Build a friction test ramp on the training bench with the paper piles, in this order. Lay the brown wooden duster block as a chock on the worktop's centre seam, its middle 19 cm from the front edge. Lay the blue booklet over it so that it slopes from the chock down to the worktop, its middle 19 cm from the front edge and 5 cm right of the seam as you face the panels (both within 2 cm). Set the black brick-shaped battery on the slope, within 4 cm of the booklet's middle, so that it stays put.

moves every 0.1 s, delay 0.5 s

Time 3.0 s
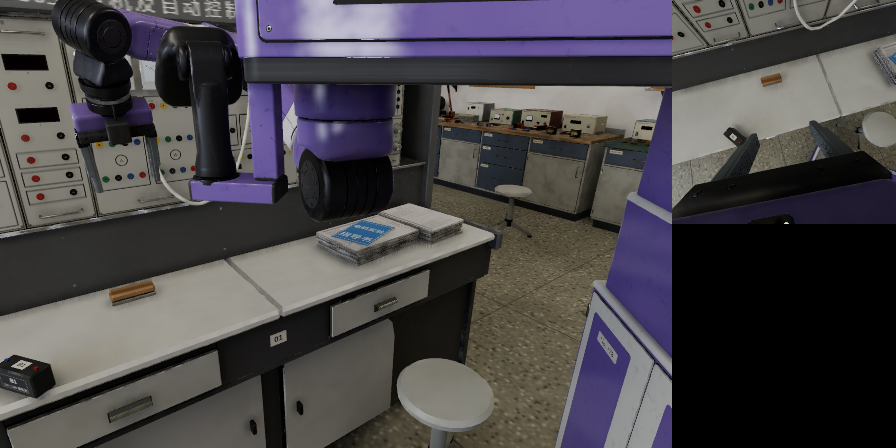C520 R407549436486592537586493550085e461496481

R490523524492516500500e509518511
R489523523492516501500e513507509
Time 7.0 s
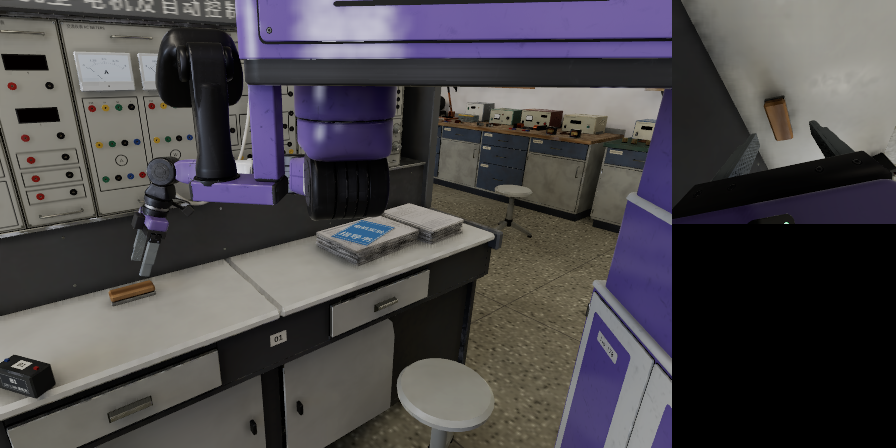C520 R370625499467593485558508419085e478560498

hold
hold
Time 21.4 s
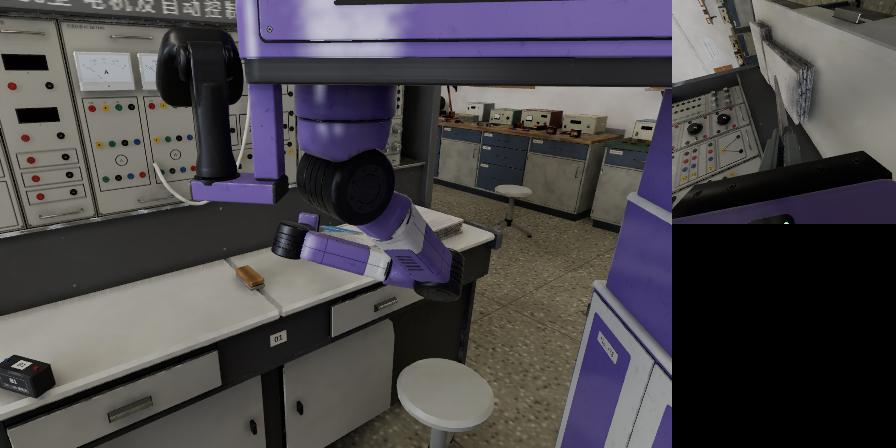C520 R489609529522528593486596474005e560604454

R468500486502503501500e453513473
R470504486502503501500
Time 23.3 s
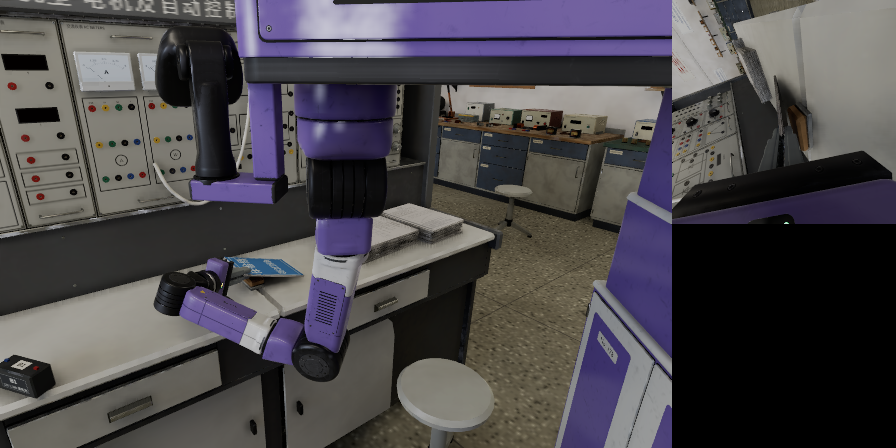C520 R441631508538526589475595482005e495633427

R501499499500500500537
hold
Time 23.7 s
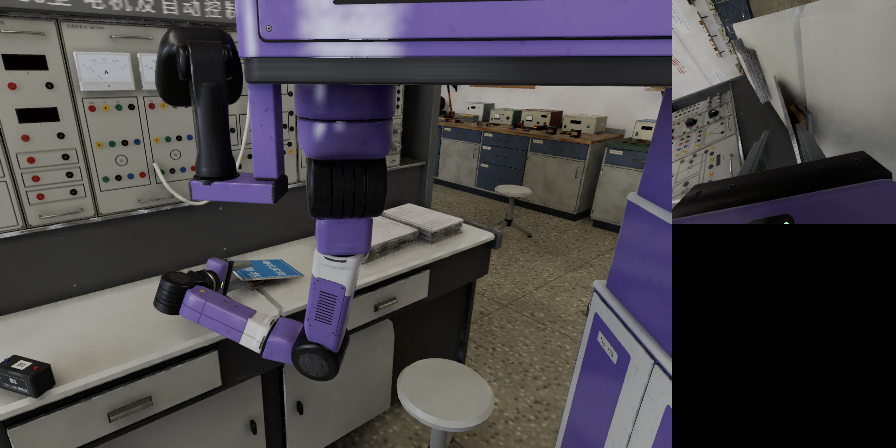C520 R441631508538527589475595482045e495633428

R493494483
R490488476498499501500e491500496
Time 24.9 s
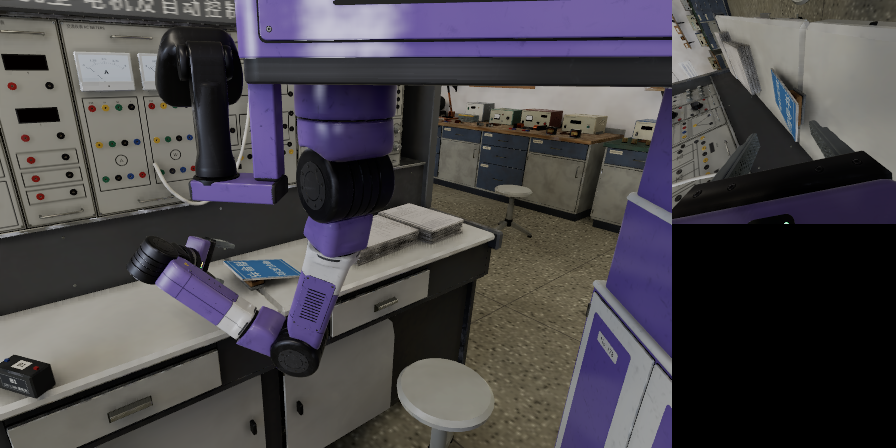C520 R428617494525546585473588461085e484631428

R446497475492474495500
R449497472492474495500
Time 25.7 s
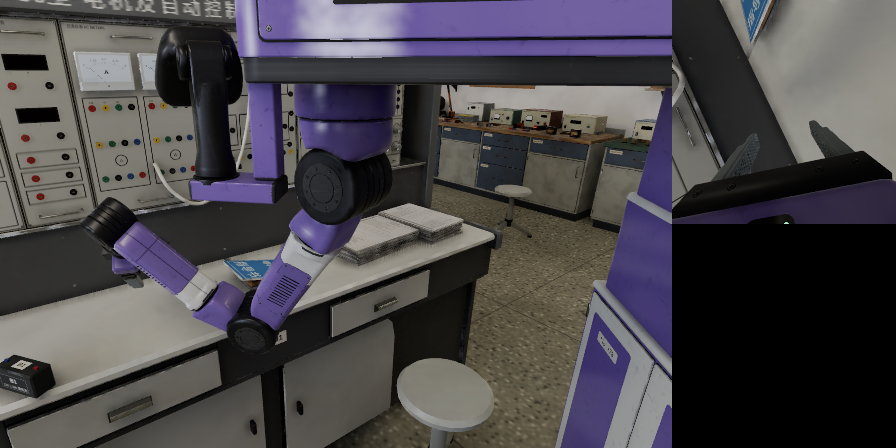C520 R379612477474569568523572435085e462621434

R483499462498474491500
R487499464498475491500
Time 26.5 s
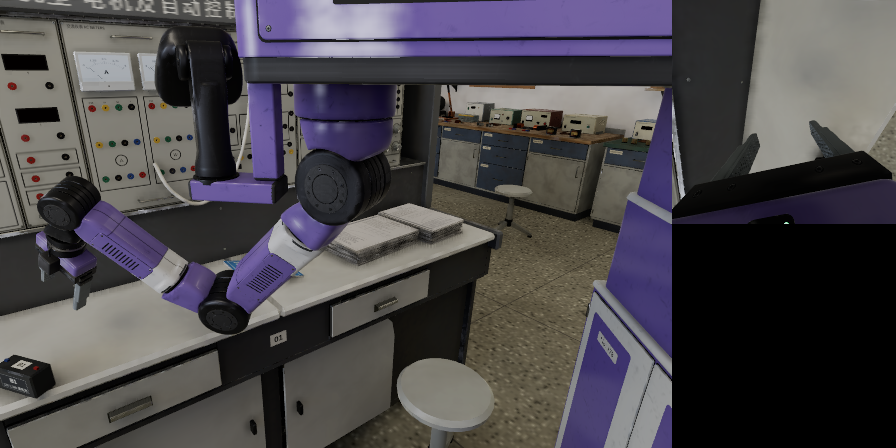C520 R355612444457585530581551471085e448611436

R506501478505474492500e494485515
R507500480506475493500e494482518
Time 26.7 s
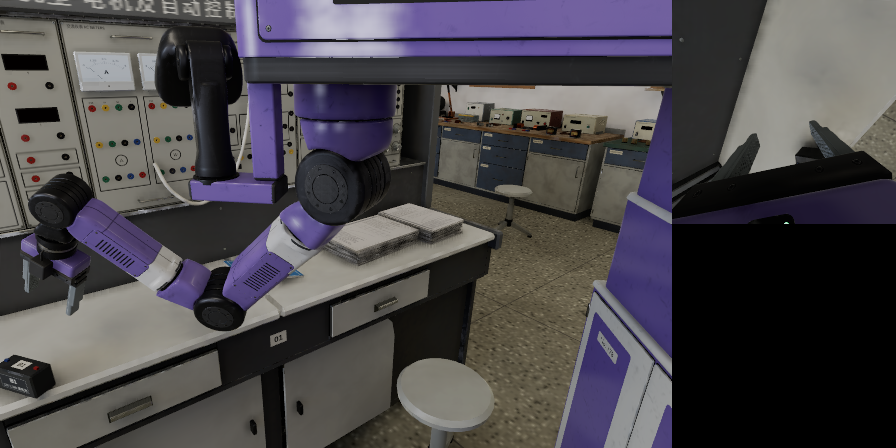C520 R354612436458588523588546489085e446609436

R507500483506475494500e495476525
R507500485507475494500e495471528
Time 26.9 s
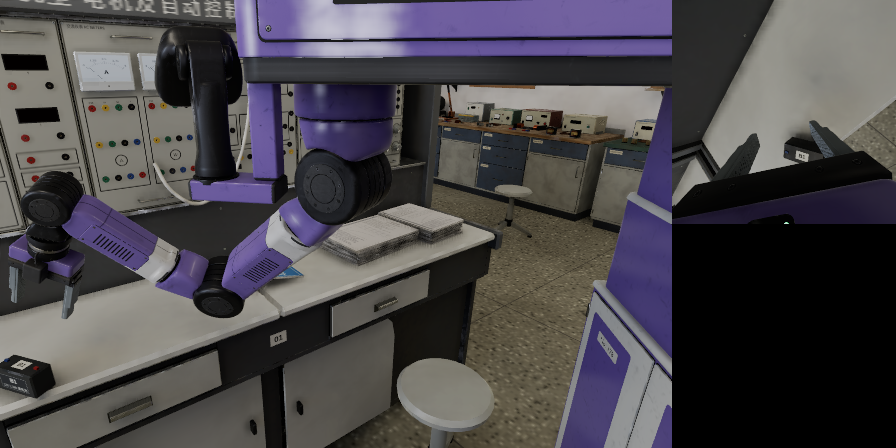C520 R354612430460590517592539507085e444605441

R506500486508475495500e494467528
R505500487508475496500e494463527
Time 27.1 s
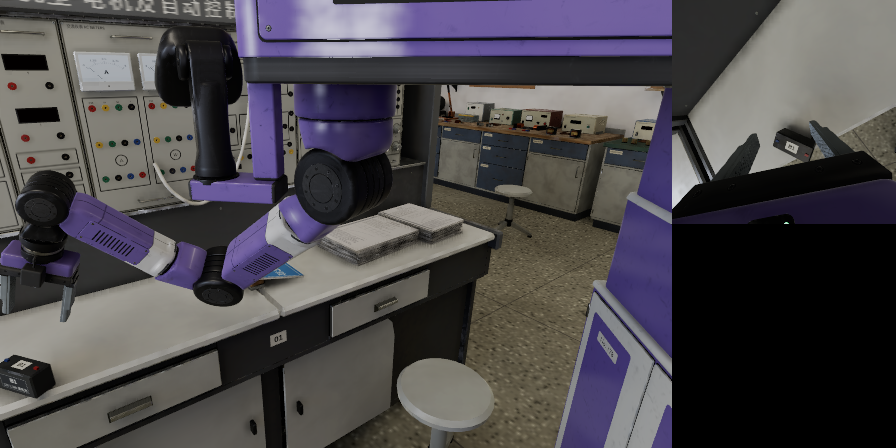C520 R355612425463592513590533527085e442601445

R504500489508475497500e494460524
R503500490508476497500e495468516
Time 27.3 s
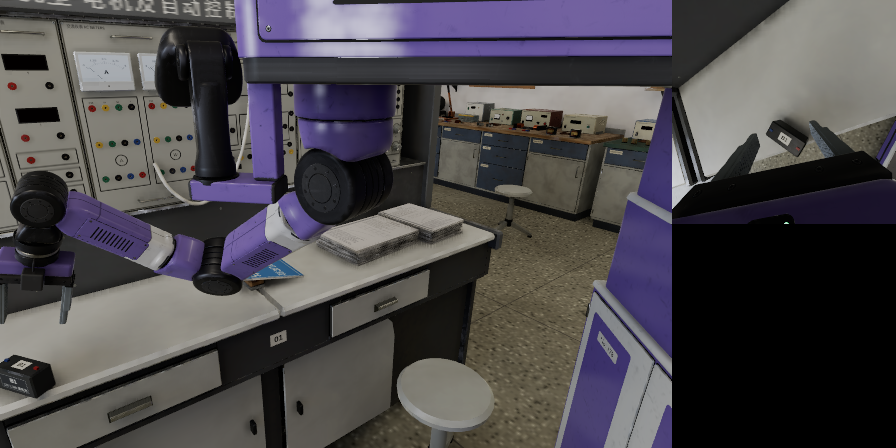C520 R357613420465593511585526546085e441597449

R503501491507478497500e495480507
R502500492506482498500
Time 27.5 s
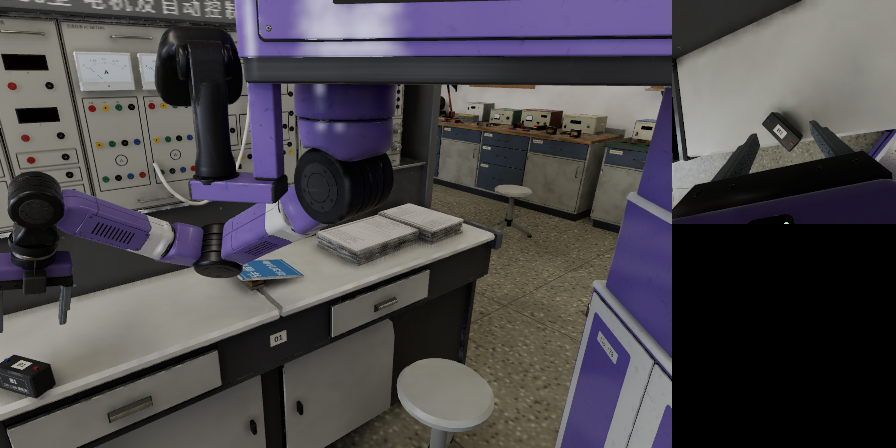C520 R358613417467594510575519563085e440591455

R502499495504487499500
R501499497502493500500
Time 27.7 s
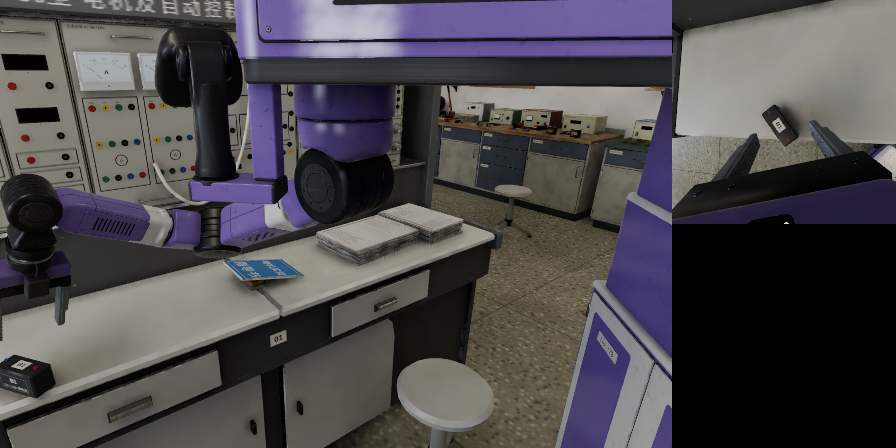C520 R359613414468594511562512578085e438583461

hold
hold
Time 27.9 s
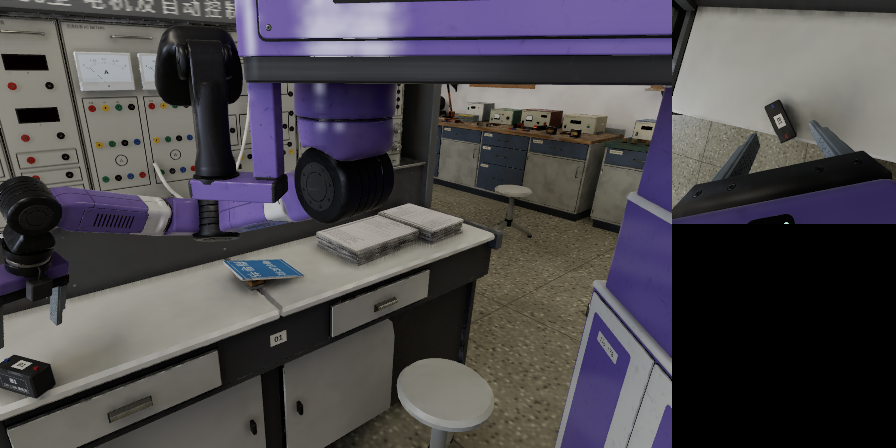C520 R360614412468594511547506588085e437575465

R496510502500500500500
R492523503500499500500
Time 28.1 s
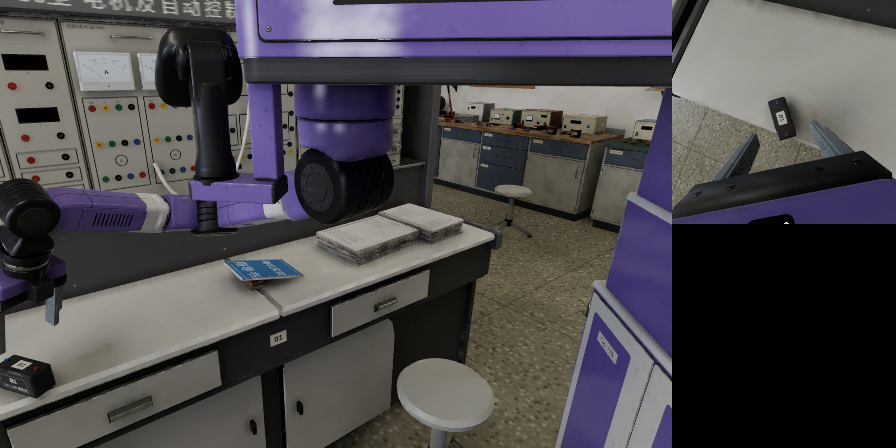C520 R360614411468594511535501594085e436572465

R489532504
R487535504
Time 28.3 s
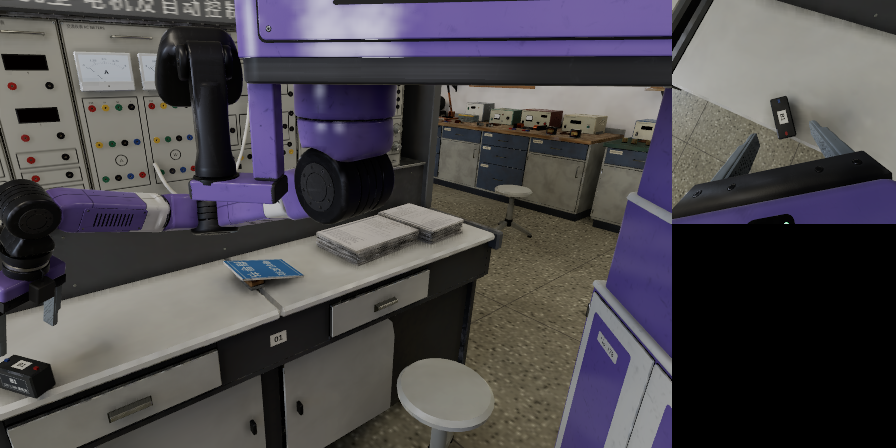C520 R360614410468594511531500595085e436572465

R488535504
R489531504
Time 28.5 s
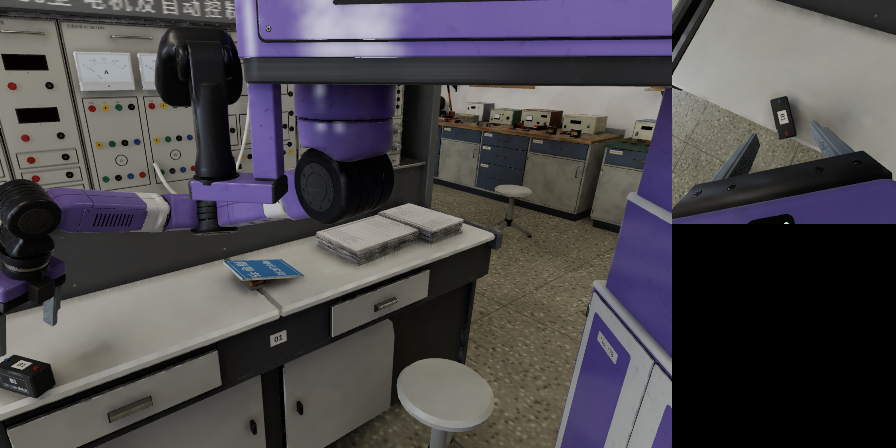C520 R360615410467594511531500595085e436572465

R492524503
R495516501
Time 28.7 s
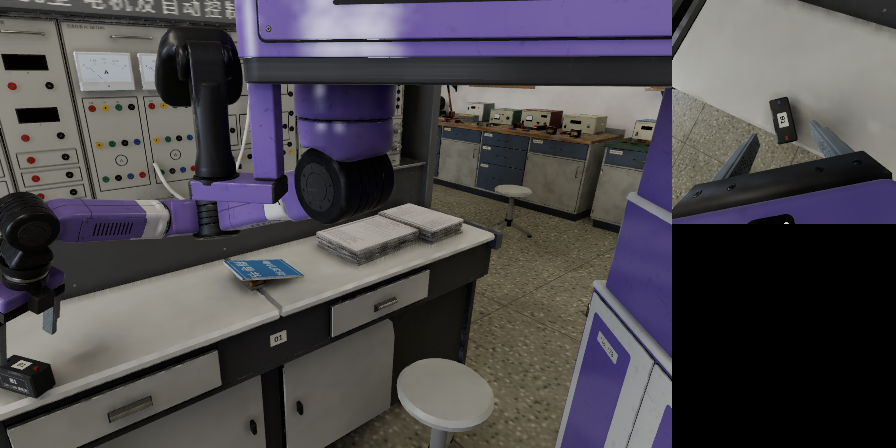C520 R357621411468594511531500595085e436574465

R498507501
R500501500
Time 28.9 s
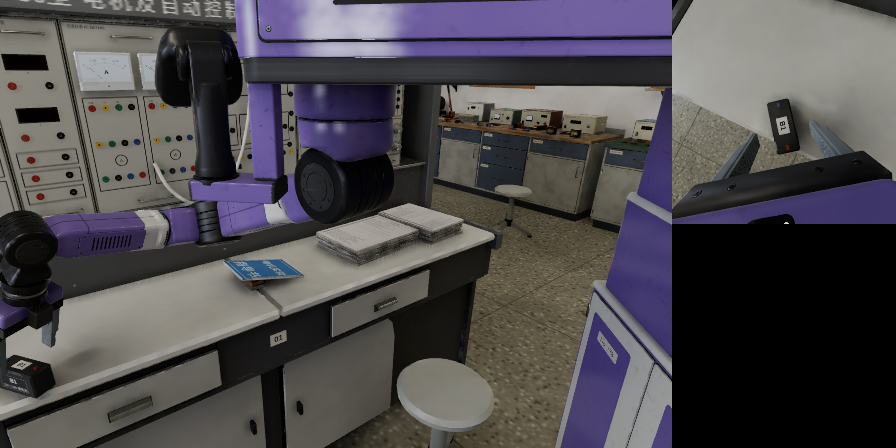C520 R354630412468594510531500595085e437577463

hold
hold
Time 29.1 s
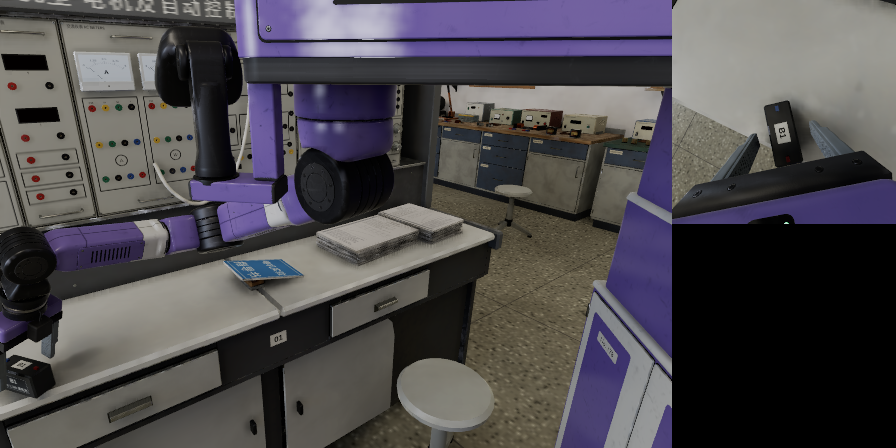C520 R352637413468594511531500595085e438580462

hold
hold
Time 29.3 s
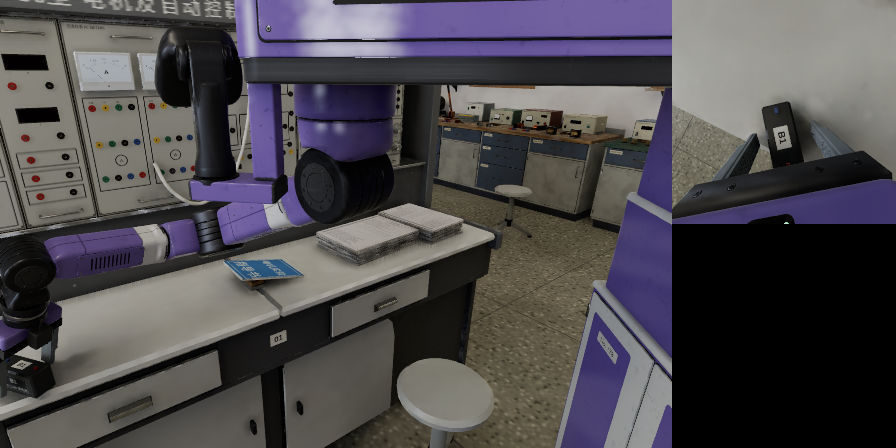C520 R351640413468594511531500595085e438582461

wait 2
R501498500500500500460
R501498500500500500460
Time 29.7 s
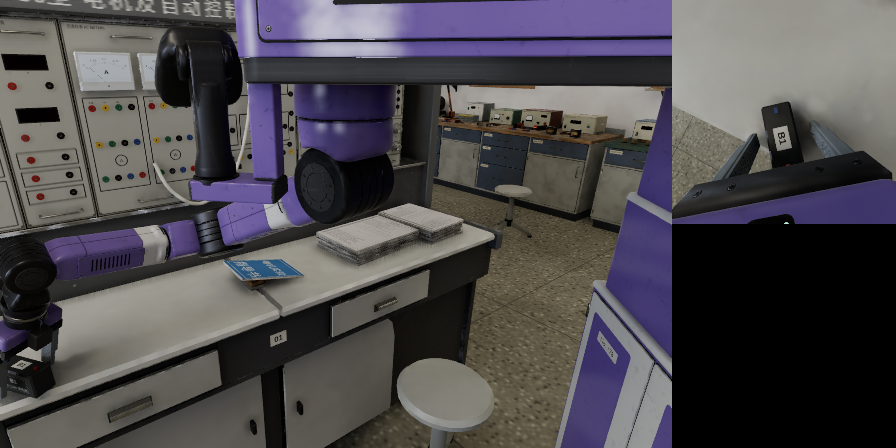C520 R351640413468594510531500595085e438582461

R501498500500500500460
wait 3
R500499500500500500460
R500499500500500500460
R501499500500500500460
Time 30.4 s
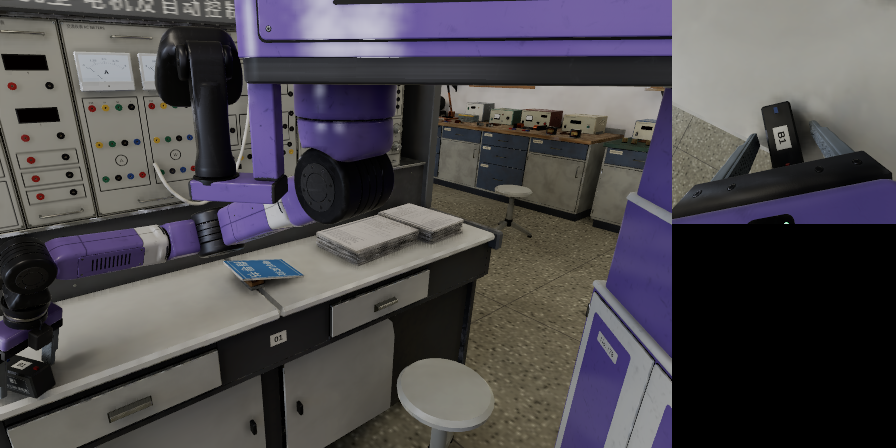C520 R351640413468594510531500595085e438582461

R501499500500500500490
R501491500500500500490
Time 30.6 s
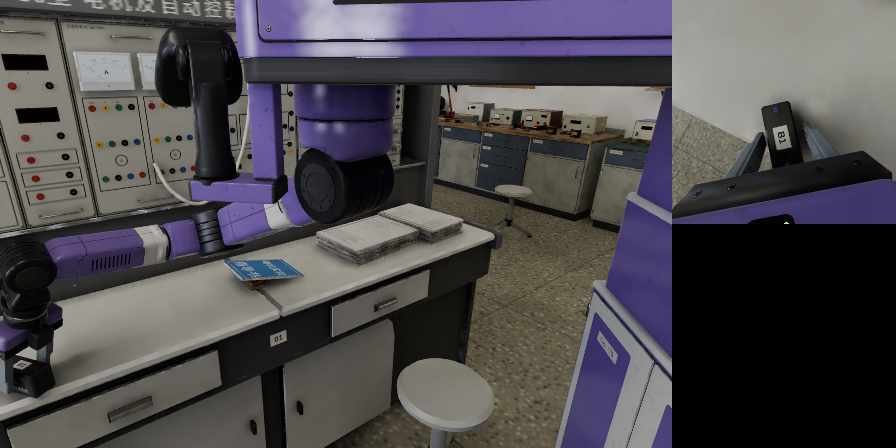C520 R351640413468594510531500595051e438582461

R501477500500500500490
R502461503500502501500
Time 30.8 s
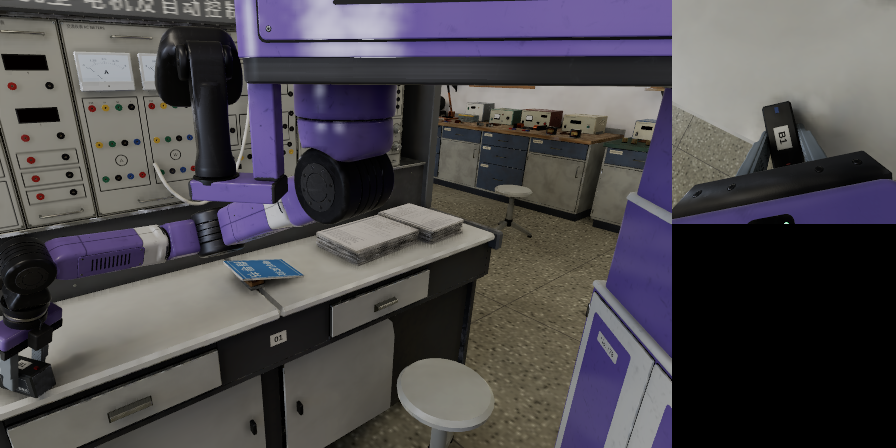C520 R351640413468594510531500595042e438582461

R505449506499504501500
R512448514498505502500
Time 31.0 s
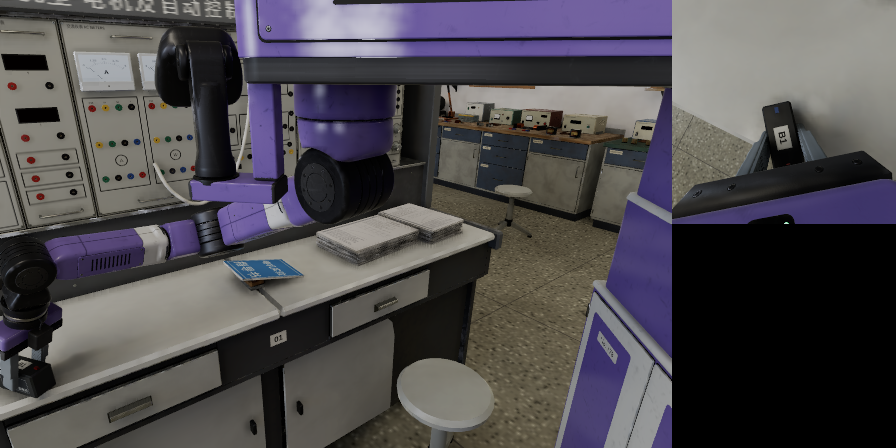C520 R351640413468594510530500595042e438582461

R520456524498506502500
R527470533498506501500
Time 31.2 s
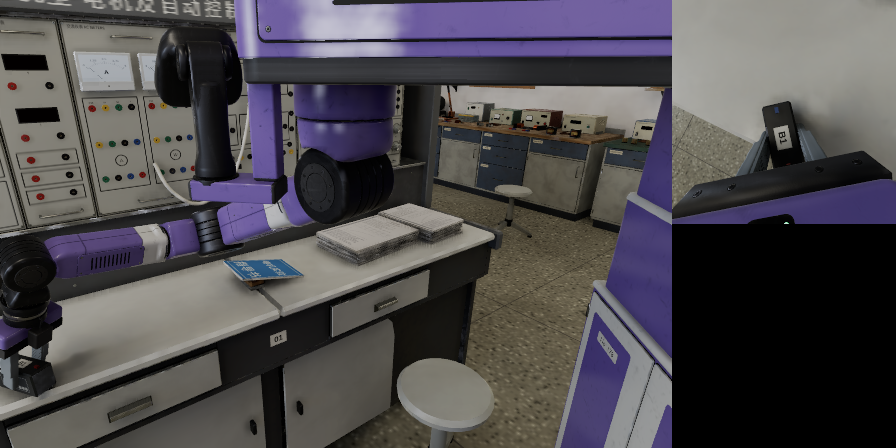C520 R351638413468594510531500595043e438582461

R532482538498506501500
R535491541498506501500e539506531
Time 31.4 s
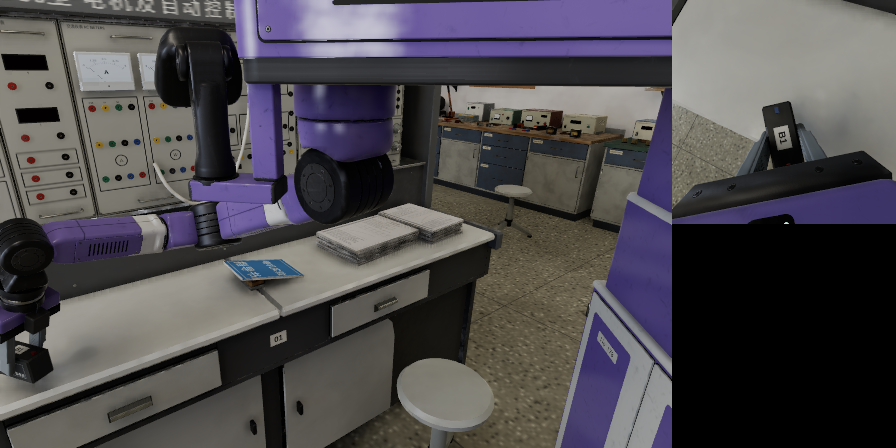C520 R352629414468594511532500595043e437579462

R536496542499506501500e543505531
R536498542499506501500e545495533
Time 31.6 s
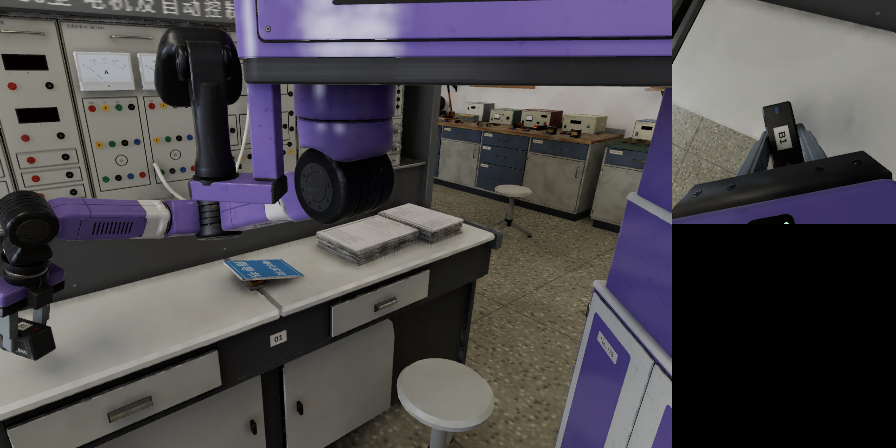C520 R355618418466594510536503593043e438575466

R536498542498506501500e548495530
R537497543498505501500e551502524
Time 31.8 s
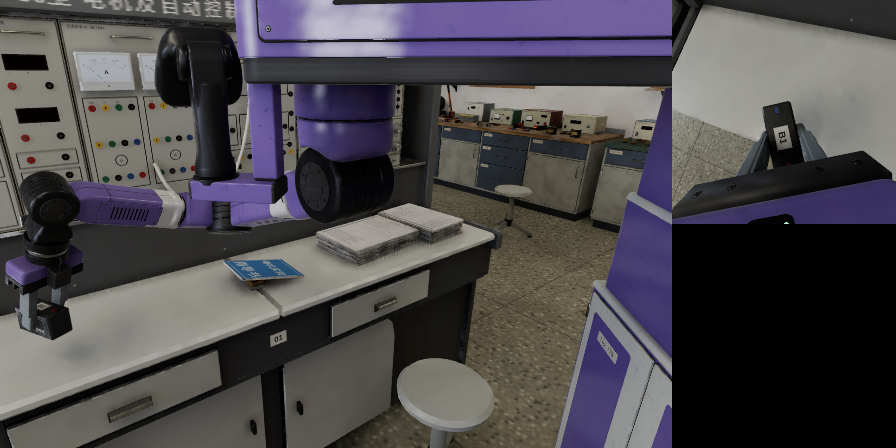C520 R361613426466594510540504591043e443574472

R536497542498505501500e551506518
R536498541498506501500e551507513
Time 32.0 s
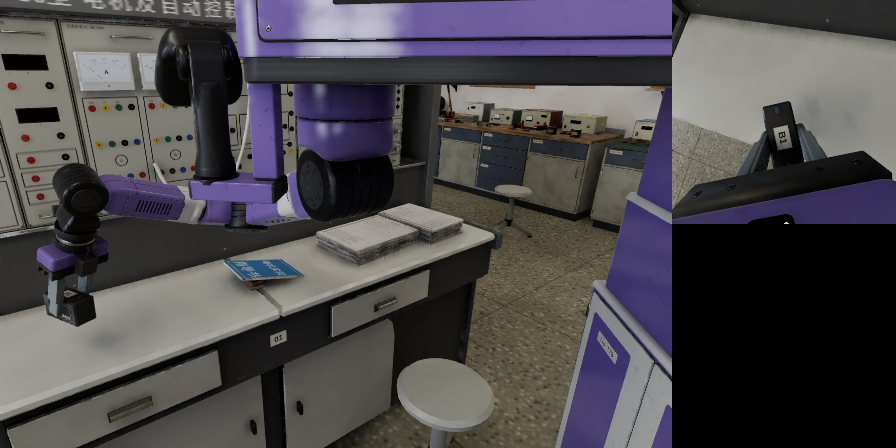C520 R369612435466593511544506589043e451576478

R536498541499506501500e551506510
R535498542499505501500
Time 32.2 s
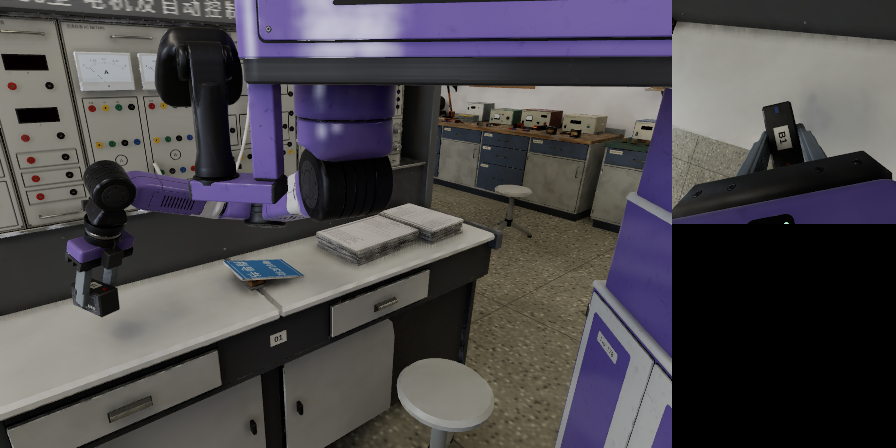C520 R377612444465593511548507587043e461575485

R535497542498505501500
R535497541498505501500
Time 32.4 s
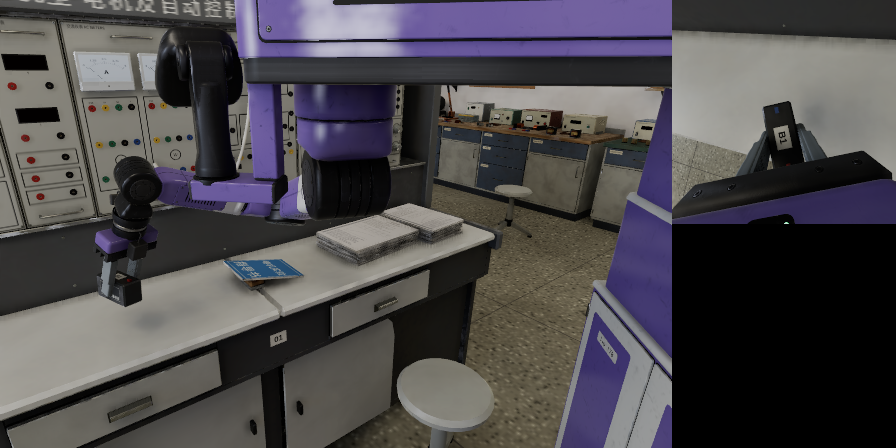C520 R385612454464593511551510585043e473576491

R536497541499506501500
R535497541499506501500
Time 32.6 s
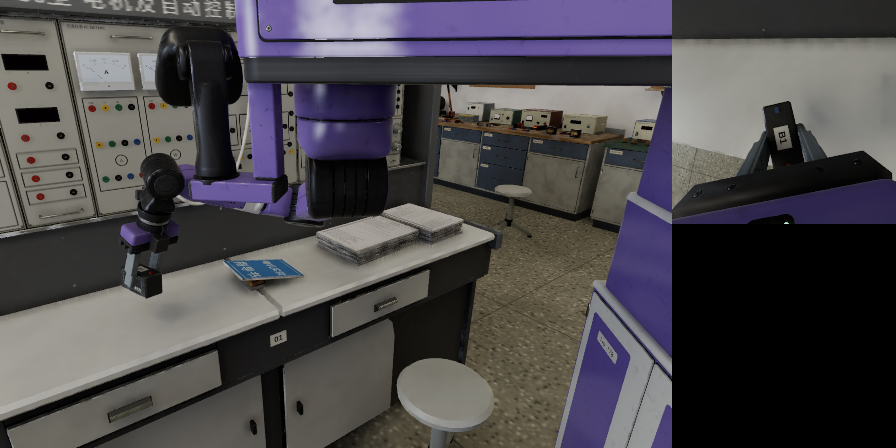C520 R393612463464593511555511583043e484577494

R535497540499505501500
R536498541499505501500
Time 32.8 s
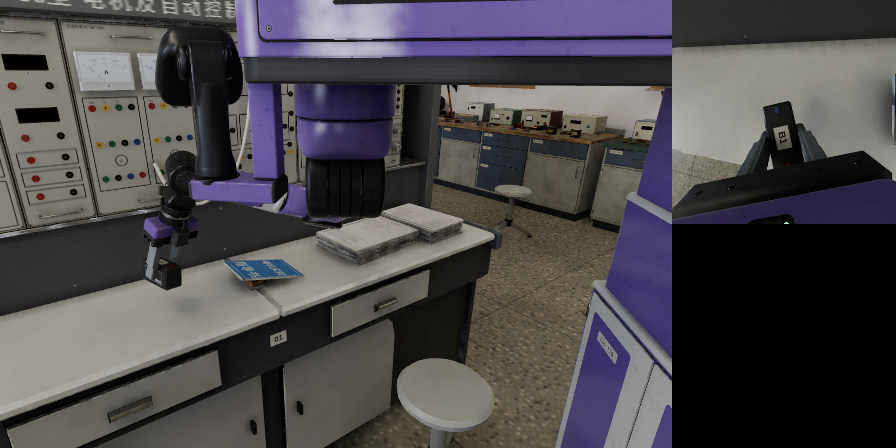C520 R401613472464592512558513580043e496579495

R535498541498506501500
R535497541498506501500
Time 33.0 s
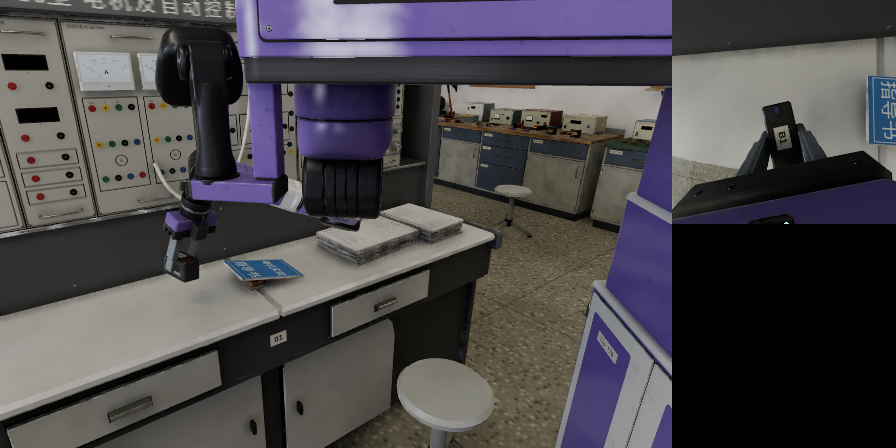C520 R409613482463592512561515578043e507580495

R535497540499505501500
R535499540499505501500
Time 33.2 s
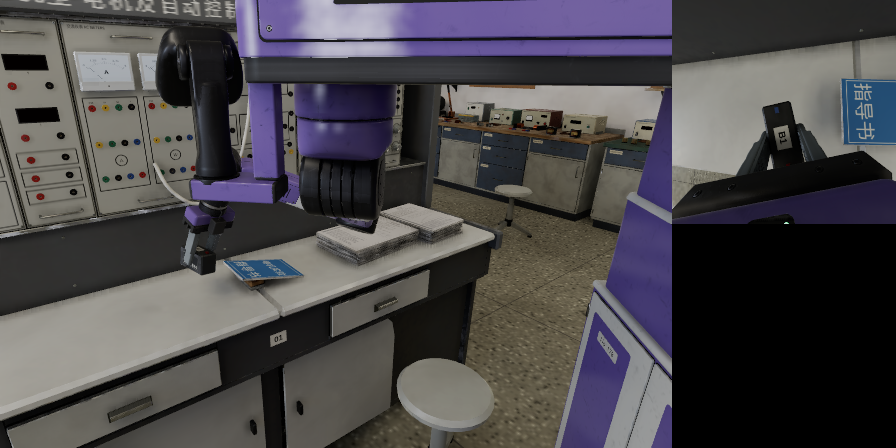C520 R416612491463592512564516575043e517581494

R534502540499506501500
R531510536499506501500
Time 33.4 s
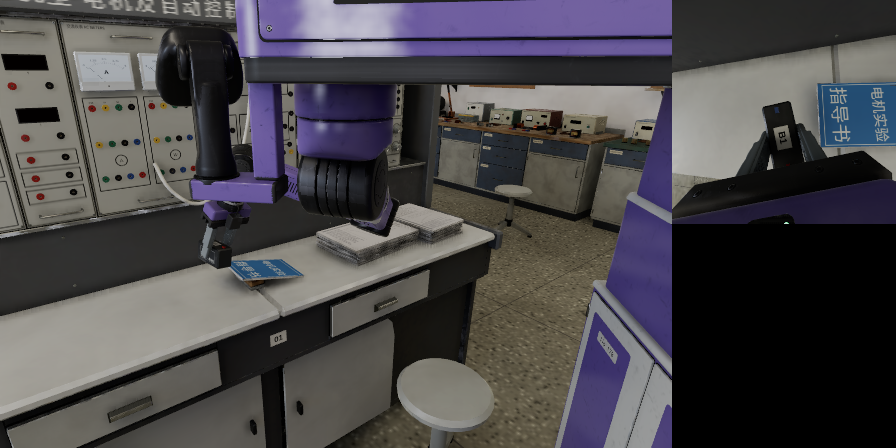C520 R424613500463592512567517572043e527582492

R526521529499506501500
R519529520499505501500
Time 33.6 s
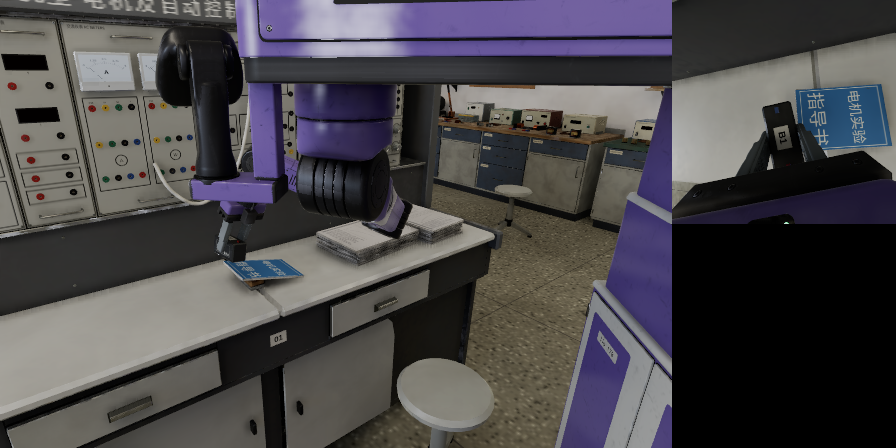C520 R432613510463592513570519569043e534582490

R511532511499504501500e506516487
R504528504e503513490
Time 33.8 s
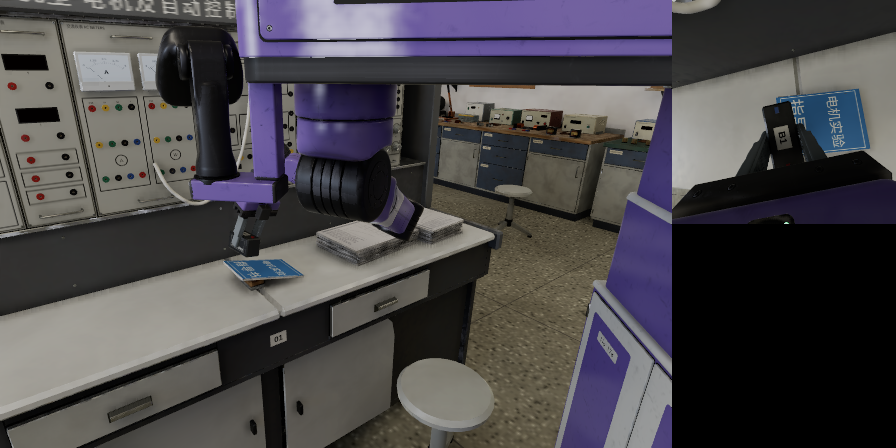C520 R440613519462592513573520566043e540582487

R500520499e500510493
R498510497e499507495
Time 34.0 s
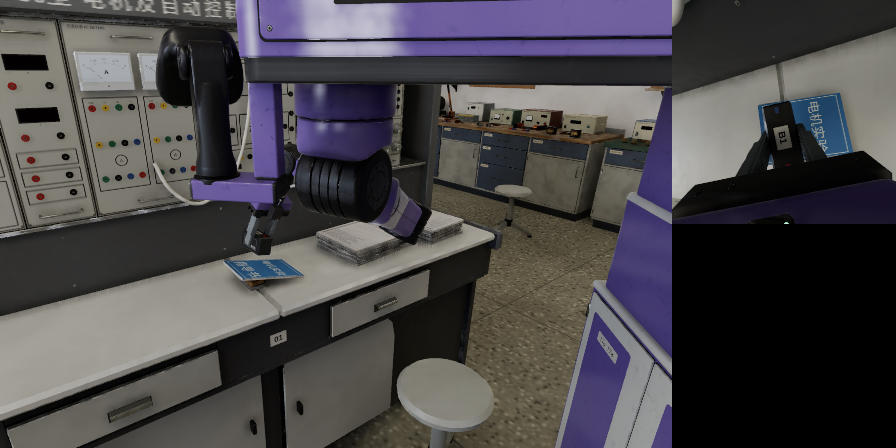C520 R447617527462592514575522562043e544583485

R499502498e500503498
R500499498
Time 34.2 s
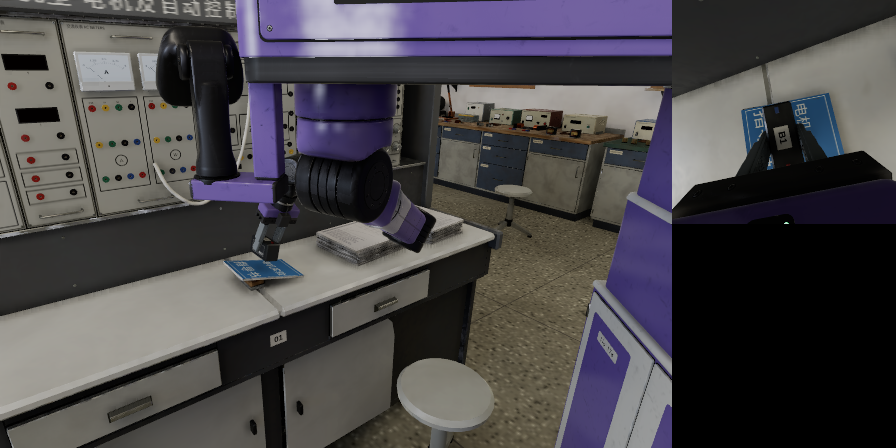C520 R450625531462591514577523559043e546587481

hold
hold
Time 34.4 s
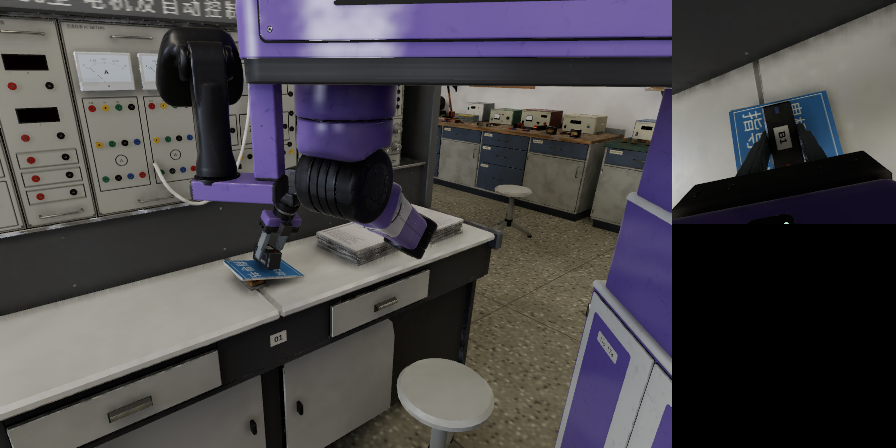C520 R451631531462591514578524558043e547590479

R500500498500500500537
hold
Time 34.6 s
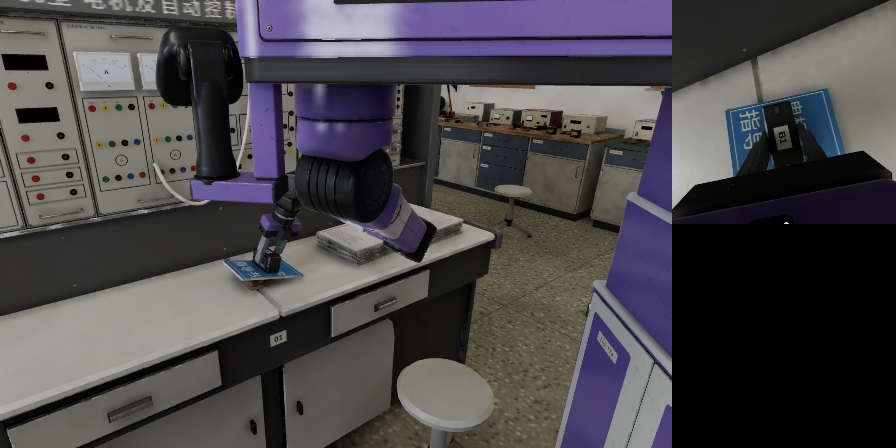C520 R450633531462591514578524558043e547591478

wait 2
R500499500
hold
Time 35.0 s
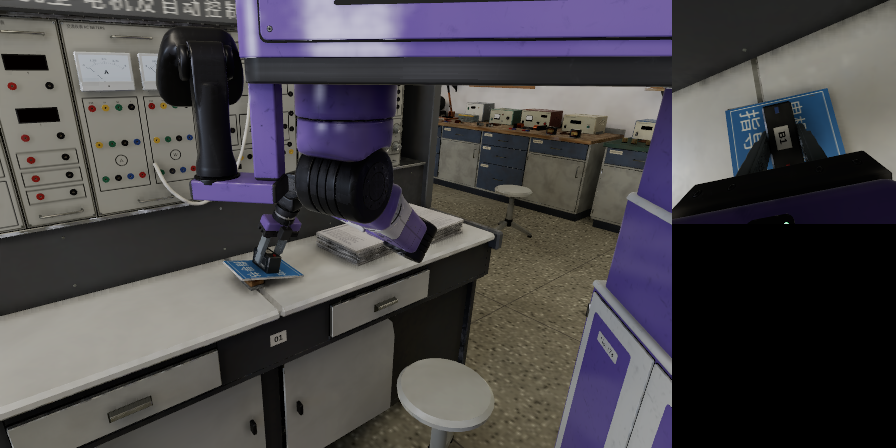C520 R450633531462591514578524558043e547592478

R502493499
R506481499
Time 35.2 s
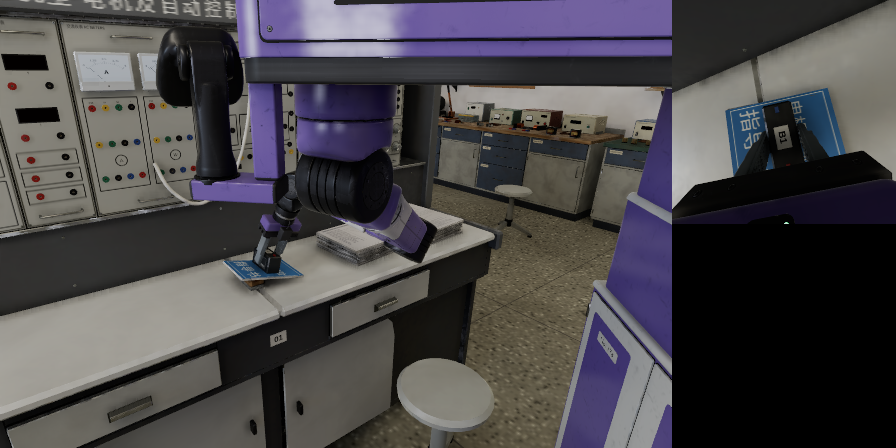C520 R450633531462591514578524558056e547592478

R511471498
R513463495501500499500
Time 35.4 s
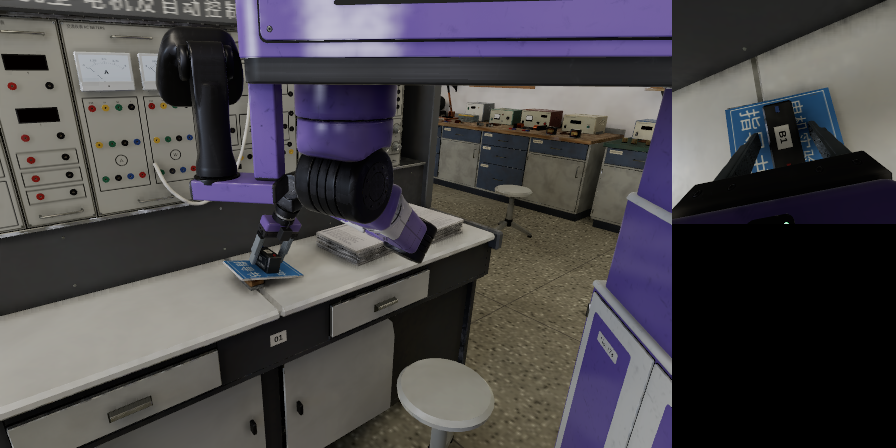C520 R450633531462591514578524558080e547592478

R515460489502500496500
R518458483504501493500
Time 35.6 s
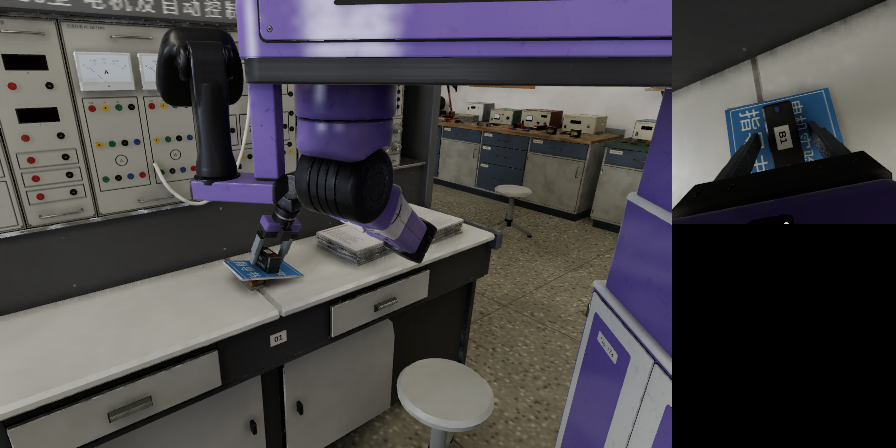C520 R450633531462591514578524558080e547592478

R519459479506501491500e512470509
R518463477507500490500e511466510
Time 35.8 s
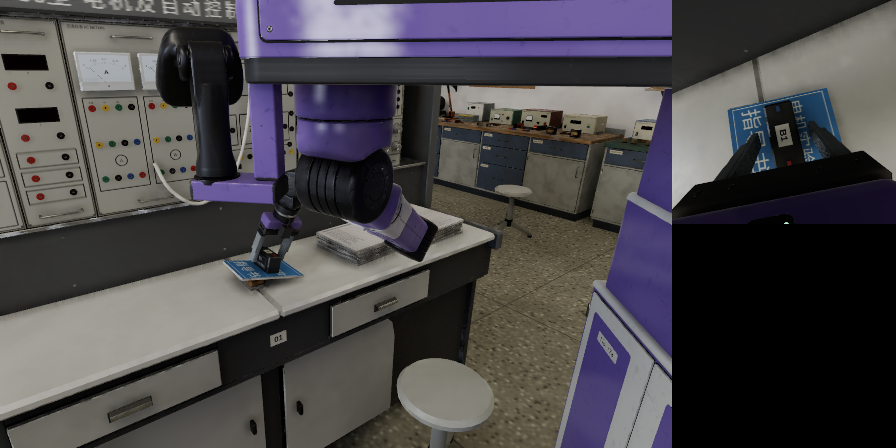C520 R451630531462591514578524558080e548590478

R515470480506501491500e511459511
R511479485504501494500e509465508
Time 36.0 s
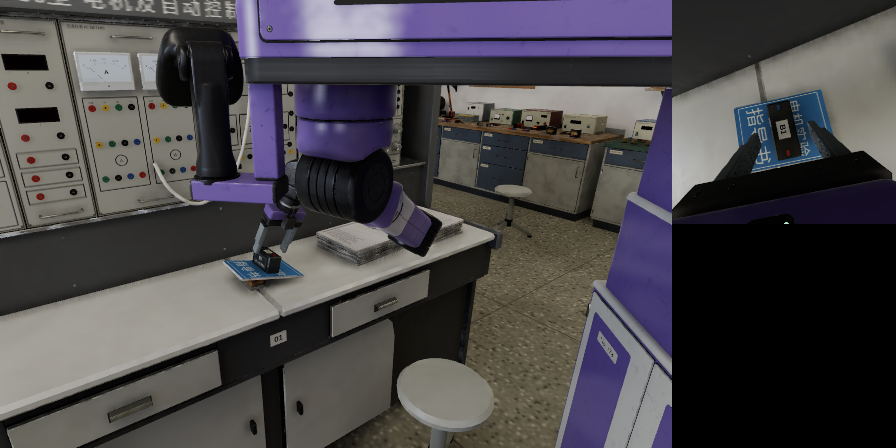C520 R454622530462591515578523558080e550587479

R506487491502500496500e504480505
R502494496
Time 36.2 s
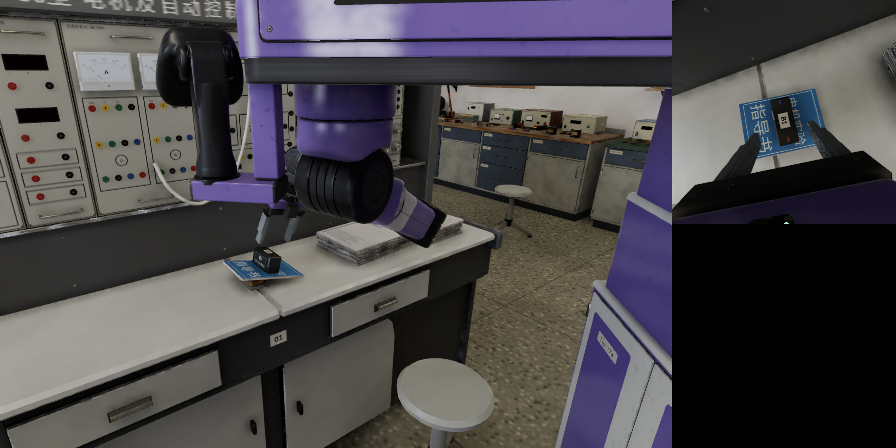C520 R458613526467593518580517558080e553582481

hold
hold
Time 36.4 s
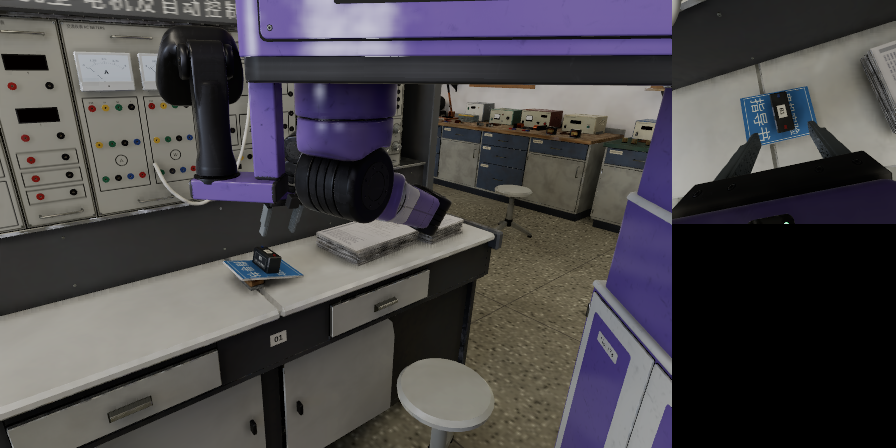C520 R462605521474594524581508559080e555574483

hold
hold
